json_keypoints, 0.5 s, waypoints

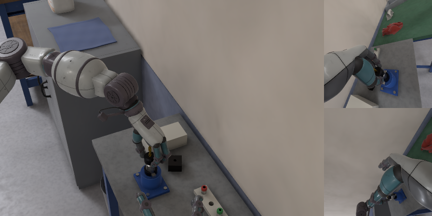R 691 -182 361, 23 96 17, 92 -16 -36, 119, tips 21 -14 152, 30 130 154, 6 130 155. L 747 148 146, 0 1 -100, -61 79 0, 32, tips 22 -30 153, 35 -82 155, 9 -84 154. Base. Camera 491 -685 1123, 25 71 -66, 94 -34 0
{"right": {"points": [663.6, -297.2, 340.6, 627.3, -171.3, 386.1, 755.3, -193.3, 336.7], "thumb": [21.3, -13.6, 151.9], "index": [29.9, 129.6, 153.6], "middle": [5.7, 130.3, 154.5]}, "left": {"points": [746.2, 147.0, 265.6, 730.6, 168.4, 145.7, 762.6, 127.0, 145.5], "thumb": [21.7, -30.2, 153.2], "index": [34.5, -81.8, 154.6], "middle": [9.2, -83.9, 154.2]}, "base": [0.0, 0.0, 0.000]}

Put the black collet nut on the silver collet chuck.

{"right": {"points": [663.4, -297.1, 340.7, 627.1, -171.2, 386.2, 755.2, -193.2, 336.8], "thumb": [21.2, -13.5, 151.9], "index": [30.0, 129.5, 153.6]}, "left": {"points": [747.3, 147.8, 265.9, 744.8, 166.4, 145.9, 748.7, 129.0, 146.0], "thumb": [23.1, -48.5, 148.9], "index": [32.8, -71.3, 151.8], "middle": [8.9, -75.1, 151.2]}}
